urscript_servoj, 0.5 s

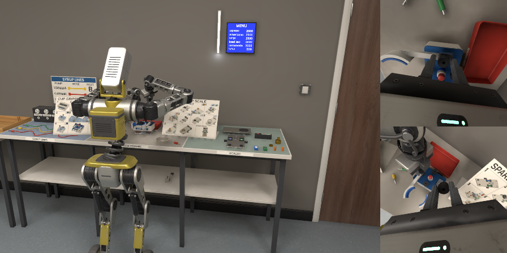R joints 102 41 -76 115 -109 84 28, 490 -95 1145, 64 19 -74, 61 -72 34, 25. L joints 95 5 -97 53 -82 88 129, 556 28 976, 0 0 -100, 99 -15 0, 36. Torso joints 413. Base. Camera -1620 -679 1591, 95 13 -29, 13 -99 1
servoj([1.7721, 0.7072, -1.3241, 2.0145, -1.8954, 1.4656, 0.4973]) # right
rq_move(197) # right
servoj([1.6636, 0.0832, -1.6903, 0.9235, -1.4343, 1.5386, 2.2495]) # left
rq_move(171) # left
set_torso([0.413])
set_base([0.000, 0.000, 0.0000])

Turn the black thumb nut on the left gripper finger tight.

rq_move(255) # right
servoj([1.6706, 0.0798, -1.7055, 0.9178, -1.4191, 1.5341, 2.8375]) # left
